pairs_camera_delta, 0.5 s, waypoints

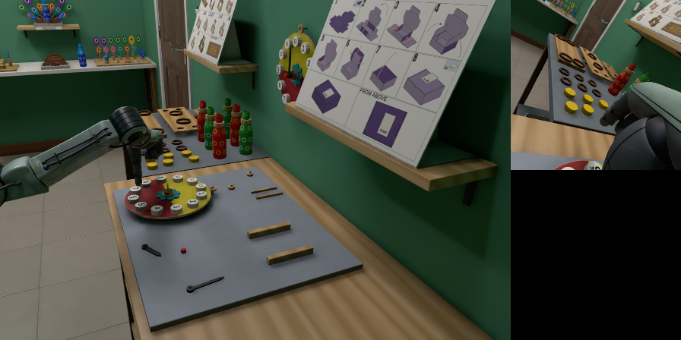R -331 -14 1220, -7 77 64, 8 -63 77, 83, tips 19 -13 147, 20 125 148, 8 52 90, -14 48 79. Base. Camera 610, 2 -91 -42

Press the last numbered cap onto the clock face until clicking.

position x=-3 y=+0 z=-4 rotation rx=-2.6 ry=+13.6 rz=+6.2 grip=-22 thumb thumb_x=+0 thumb_y=+18 thumb_z=+1 index index_x=+0 index_y=-13 index_z=+2 middle middle_x=+0 middle_y=+0 middle_z=+1 ring ring_x=+0 ring_y=+0 ring_z=+0
